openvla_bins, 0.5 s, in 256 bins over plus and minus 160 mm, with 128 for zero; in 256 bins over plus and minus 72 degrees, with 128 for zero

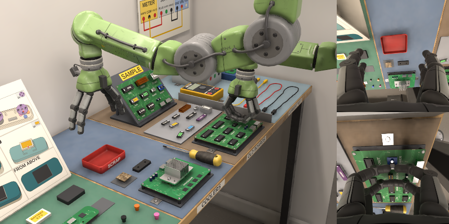R 238 31 1361, -6 94 34, 82 24 -52, 5, tips 18 -11 128, 18 11 128, -18 5 129, -18 -5 129. L -197 17 1136, 3 90 43, 66 -34 67, 126, tips 18 74 147, 18 -74 147, -18 -74 147, -18 74 147. Base. Camera 647, -3 -90 -43

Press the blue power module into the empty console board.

128 130 129 128 128 128 0 128 127 129 128 131 131 128 129 130 128 127 129 128 128 128 128 128 128 255 128 128 128 128 128 128 128 128 128 128 128 128 128 128 128
